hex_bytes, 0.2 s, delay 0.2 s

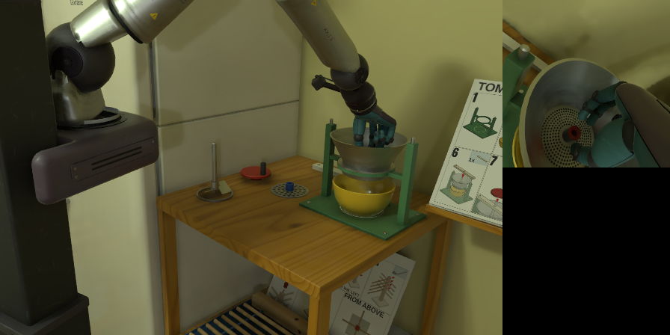R 277 334 1049, 2 100 1, 73 -2 68, 32, tips 15 24 124, 23 70 125, 6 70 125, -10 41 64, -22 40 58. Base. Camera 483, 0 33 94, 100 -1 0

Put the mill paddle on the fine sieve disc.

93F7256AD7FA802763C4B8008008008007EB8008007F38018007F37FA800800800800800800
